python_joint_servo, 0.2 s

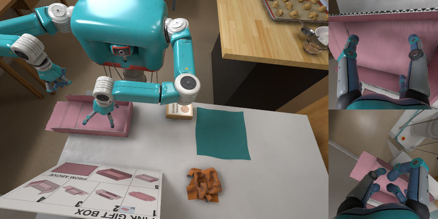R joints 79 68 -49 132 103 -100 -2, 348 -227 874, 0 0 -100, 10 100 0, 6, tips 0 0 123, 19 0 91, 0 19 91, -19 0 91. L joints 91 33 -69 99 -91 76 -137, 437 -21 818, 2 -30 -95, -75 63 -21, 126, tips 0 73 123, 72 0 124, 0 -90 112, -72 0 124. Torso joints 279. Base. Camera 726 267 1488, -47 -1 -88, -12 99 5
right.servo_j([1.373, 1.194, -0.852, 2.306, 1.801, -1.751, -0.038])
right.gripper.move(0.006)
right.move_thumb(0.000, 0.000, 0.123)
right.move_index(0.019, 0.000, 0.091)
right.move_middle(0.000, 0.019, 0.091)
right.move_ring(-0.019, 0.000, 0.091)
left.servo_j([1.582, 0.568, -1.197, 1.734, -1.582, 1.329, -2.383])
left.gripper.move(0.126)
left.move_thumb(0.000, 0.073, 0.123)
left.move_index(0.072, 0.000, 0.124)
left.move_middle(0.000, -0.090, 0.112)
left.move_ring(-0.072, 0.000, 0.124)
torso.move(0.279)
base.move(0.000, 0.000, 0.000)

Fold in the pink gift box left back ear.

right.servo_j([1.363, 1.161, -0.868, 2.310, 1.771, -1.745, -0.087])
left.servo_j([1.538, 0.603, -1.192, 1.774, -1.608, 1.281, -2.391])
left.move_thumb(0.000, 0.074, 0.123)
left.move_index(0.073, 0.000, 0.123)
left.move_middle(0.000, -0.078, 0.120)
left.move_ring(-0.073, 0.000, 0.123)
